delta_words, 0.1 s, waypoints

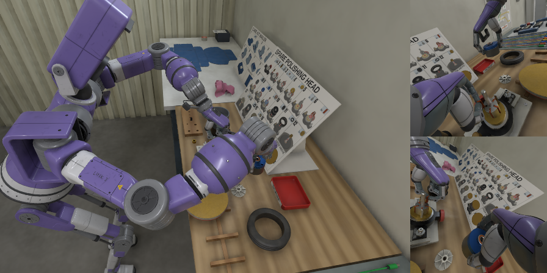R 183 549 523, 0 100 0, 58 0 81, 51, tips 15 10 124, 24 76 125, 6 76 125, -10 43 55. L 65 606 683, 0 98 -20, -95 6 29, 0, tips 17 -37 106, 19 -51 108, 7 -45 65, -10 -42 58. Base. Camera 703, 2 65 76, 100 -3 0

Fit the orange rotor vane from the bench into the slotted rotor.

R up 2 away 1 cw 1 close 15t501519498i498490498m500491499r500499501 L left 1 down 3 near 1 tipaway 0 open 1t500496499i500503498m500500500r500501501 B500500500
